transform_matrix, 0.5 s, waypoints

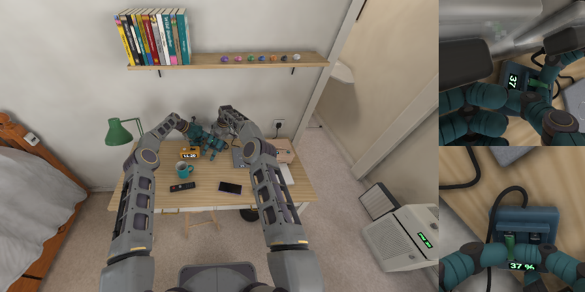R 1020 -41 36, 24 13 -96, -84 53 -14, 6, tips 0 -21 208, 37 164 206, 0 14 210, -37 159 211. L 1020 37 52, 25 -59 -77, -28 -80 52, 0, tips 0 0 232, 37 -18 173, 0 -18 174, -37 -18 173. Camera 59 -3 987, 69 -3 -72, -5 -100 0
right matrix: -0.495 -0.835 0.239 1.020 -0.837 0.532 0.127 -0.041 -0.234 -0.137 -0.963 0.036; gripper: 0.006; thumb: 0.000 -0.021 0.208; index: 0.037 0.164 0.206; middle: 0.000 0.014 0.210; ring: -0.037 0.159 0.211
left matrix: 0.928 -0.280 0.245 1.020 -0.087 -0.804 -0.588 0.037 0.362 0.525 -0.771 0.052; gripper: 0.000; thumb: 0.000 0.000 0.232; index: 0.037 -0.018 0.173; middle: 0.000 -0.018 0.174; ring: -0.037 -0.018 0.173

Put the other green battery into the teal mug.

right matrix: -0.496 -0.835 0.238 1.020 -0.836 0.533 0.128 -0.042 -0.234 -0.136 -0.963 0.042; gripper: 0.000; thumb: 0.000 -0.016 0.206; index: 0.037 0.148 0.219; middle: 0.000 0.010 0.207; ring: -0.037 0.154 0.215
left matrix: 0.929 -0.279 0.242 1.019 -0.090 -0.807 -0.583 0.037 0.358 0.520 -0.775 0.048; thumb: 0.000 -0.003 0.232; index: 0.037 -0.018 0.174; ring: -0.037 -0.018 0.174
